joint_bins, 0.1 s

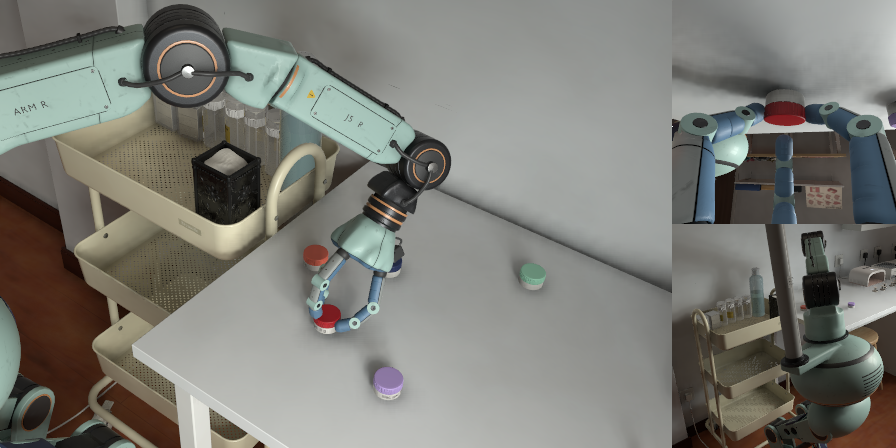R joints 46 62 55 -13 90 90, 265 -445 33, -63 17 -76, -59 -74 32, 35, tips 0 -28 146, 23 16 146, -17 10 144. Torso joints 195. Base. Camera -433 -831 821, 69 37 -62, 52 -85 6

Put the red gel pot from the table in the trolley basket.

128 125 129 128 131 128 36 128 128 128 128 128 128 128 128 128 128 128 128 128
